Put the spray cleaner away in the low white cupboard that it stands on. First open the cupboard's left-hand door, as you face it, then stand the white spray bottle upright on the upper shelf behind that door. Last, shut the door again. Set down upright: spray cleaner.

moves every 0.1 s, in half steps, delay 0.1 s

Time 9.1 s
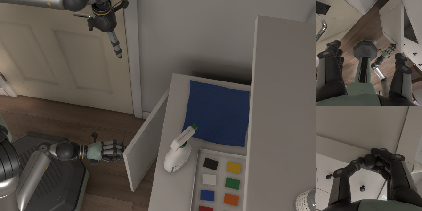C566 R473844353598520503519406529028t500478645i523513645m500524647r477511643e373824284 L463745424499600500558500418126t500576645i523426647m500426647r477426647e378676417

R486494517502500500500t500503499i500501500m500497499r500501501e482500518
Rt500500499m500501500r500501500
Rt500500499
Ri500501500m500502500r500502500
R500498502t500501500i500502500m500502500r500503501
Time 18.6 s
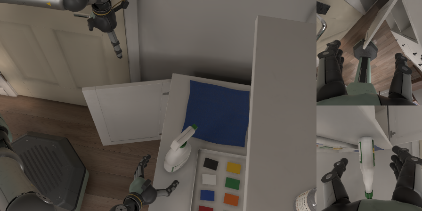C566 R511789320550550571419500558108t500436645i523561647m500562647r477562647e440686270 L463745424499600500558500418126t500576645i523426647m500426647r477426647e377676417

R536498536496504504500t500509500i500492500m500492500r500492500e497516475
R540498542496506504500t500509500i500490500m500490500r500490500e505514488
R537496544494508503500i500496500m500496500r500495500e515508508
R536498542493508505500i500495500m500496500r500495500e517506512
R527496533494506503500t500498500m500496500r500497500e513508505
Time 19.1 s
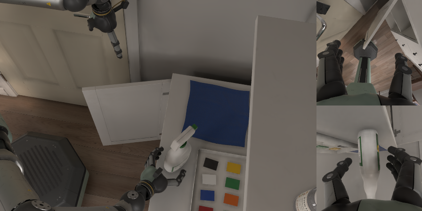C566 R521789331552554566421500562086t500448645i523551647m500552647r477551647e441689267 L463745424499600500558501418126t500576645i523426647m500426647r477426647e377676417

R518496522494504501500t500499500e510508501
R509496511t500501500e506506501
Rt500505500i500497500m500498500r500497500
Rt500501500i500499500m500499500r500499500
Rt500503500i500498500m500499500r500499500
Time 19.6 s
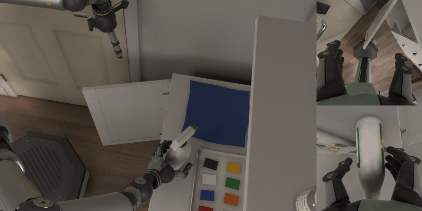C566 R525789335552557563423500564081t500449645i523548647m500548647r477548647e442690268 L463745424499600500558500418126t500576645i523426647m500426647r477426647e377676417

Rt500505500i500496500m500495500r500496500
Rt500509500i500492500m500492500r500492500
Rt500511500i500490500m500489500r500489500
Rt500509500i500488500m500488500r500488500
Rt500508500i500488500m500488500r500488500
Rt500509500i500494500m500495500r500495500
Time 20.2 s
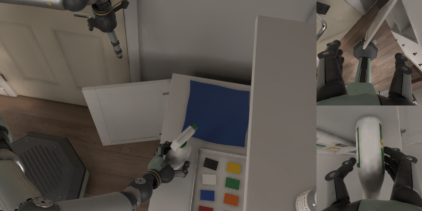C566 R525789335552557563423500563061t500459645i523538647m500538647r477538647e442690268 L463745424499600500558500418126t500576645i523426647m500426647r477426647e377676417

Rt500510500i500501500m500501500r500495500
Rt500506499i500497499m500497499
Rt500519496i500488498m500487498r500490498
Rt500531489i500479495m500479495r500482495
Rt500535487i500478495m500478495r500480495
Rt500536486i500477494m500477494r500480494
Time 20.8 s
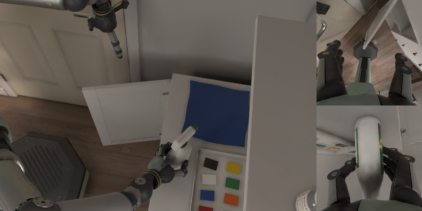C566 R525789335552557563423500564050t500464645i523534647m500532647r477531646e442690268 L463745424499600500558500418126t500576645i523426647m500426647r477426647e377676417

Rr500480495
hold
R496488500500498500500
R496476500500496500500
R496458504500496498500e481488492
R491444507500494498500e472490481
R481444508e469496475
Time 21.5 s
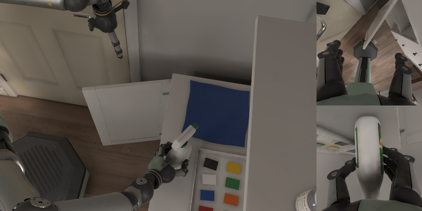C566 R525784335550557564421500562050t500465645i523534646m500532647r477530646e438688266 L464745424499600500558501418126t500576645i523426647m500426647r477426647e377676417

R477454508500496500500e469500471
R481474506500498500500
R492488503
hold
hold
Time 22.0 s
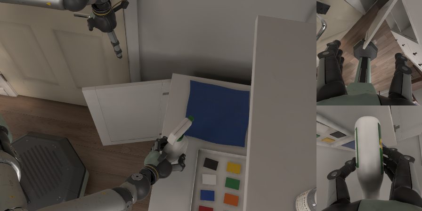C566 R522778336549558565420500560050t500465645i523534646m500532647r477530646e433687262 L463745424499600500558500418126t500576645i523426647m500426647r477426647e377676417

hold
hold
R494492499
R494490499
hold
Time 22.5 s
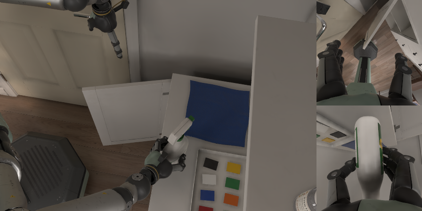C566 R522778336549558566420500560050t500465645i523534646m500532647r477530646e433687262 L463745424499600500558500418126t500576645i523426647m500426647r477426647e377676417

hold
hold
R477490512500498500500
R453486523500496500500e483504486
R426484530500494498500e467506470
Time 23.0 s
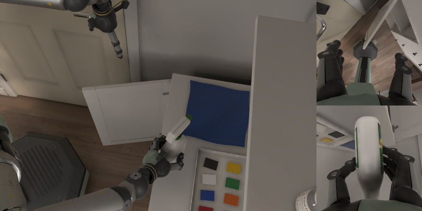C566 R519777338548558566419500559050t500465645i523534646m500532647r477530646e432686262 L464745424499600500558501418126t500576645i523426647m500426647r477426647e377676417

R408488530500492498500e460514460
R409502526500490500500e471512469
R419518525500490500500e492512485
R435544527500486500500e519524492
R451566527500484500500e545544491
